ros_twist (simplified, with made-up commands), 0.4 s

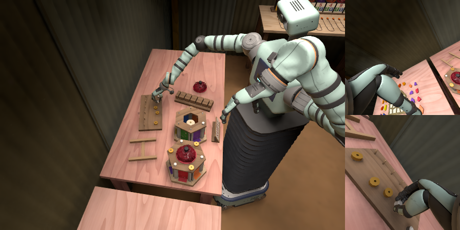R 563 -378 920, 0 0 -100, 99 -11 0, 8, tips 13 27 104, 20 46 106, 6 50 105. L 422 342 1529, 0 0 -100, -100 0 0, 81, tips 13 10 103, 18 -89 104, 3 -90 105. Base. Camera 684 683 1987, -13 -64 -76, -97 24 -3

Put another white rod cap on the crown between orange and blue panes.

right_twist: {linear: {x: -0.082, y: 0.097, z: 0.157}, angular: {x: -0.03, y: 0.00, z: 0.54}}
right_gripper: {position: 0.000}
right_thumb: {thumb_x: 0.000, thumb_y: 0.011, thumb_z: -0.005}
right_index: {index_x: 0.000, index_y: -0.003, index_z: -0.002}
right_middle: {middle_x: -0.002, middle_y: -0.003, middle_z: -0.002}
left_twist: {linear: {x: 0.000, y: 0.000, z: 0.000}, angular: {x: 0.00, y: 0.00, z: 0.00}}
left_gripper: {position: 0.081}
left_thumb: {thumb_x: 0.000, thumb_y: 0.000, thumb_z: 0.000}
left_index: {index_x: 0.000, index_y: 0.000, index_z: 0.000}
left_middle: {middle_x: 0.000, middle_y: 0.000, middle_z: 0.000}
cmd_vel: {linear: {x: 0.000, y: 0.000}, angular: {z: 0.000}}
